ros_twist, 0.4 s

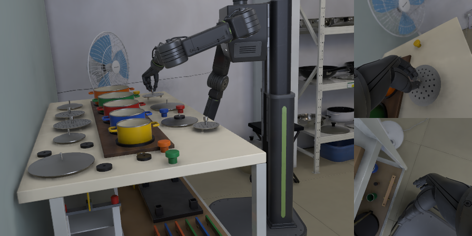R 276 -277 441, 27 73 -63, 10 -67 -73, 81, tips 13 -10 103, 18 89 104, 3 90 105, -11 90 102, -24 88 86. L 468 -79 913, 0 0 -100, -78 63 0, 9, tips 13 -28 104, 19 -50 105, 6 -50 105, -9 -34 54, -18 -33 48. Base. Camera 352 1622 1177, 0 -97 -24, -100 1 -6

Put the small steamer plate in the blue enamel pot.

right_twist: {linear: {x: 0.000, y: 0.000, z: 0.000}, angular: {x: 0.00, y: 0.00, z: 0.00}}
right_gripper: {position: 0.081}
right_thumb: {thumb_x: 0.000, thumb_y: 0.000, thumb_z: 0.000}
right_index: {index_x: 0.000, index_y: 0.000, index_z: 0.000}
right_middle: {middle_x: 0.000, middle_y: 0.000, middle_z: 0.000}
right_ring: {ring_x: 0.000, ring_y: 0.000, ring_z: 0.000}
right_little: {little_x: 0.000, little_y: 0.000, little_z: 0.000}
left_twist: {linear: {x: 0.020, y: 0.202, z: 0.113}, angular: {x: 0.00, y: -0.01, z: 0.18}}
left_gripper: {position: 0.000}
left_thumb: {thumb_x: -0.001, thumb_y: -0.011, thumb_z: -0.005}
left_index: {index_x: -0.001, index_y: 0.007, index_z: -0.004}
left_middle: {middle_x: -0.001, middle_y: 0.005, middle_z: -0.003}
left_ring: {ring_x: 0.000, ring_y: 0.000, ring_z: -0.006}
left_little: {little_x: 0.001, little_y: 0.000, little_z: -0.006}
cmd_vel: {linear: {x: 0.000, y: 0.000}, angular: {z: 0.000}}
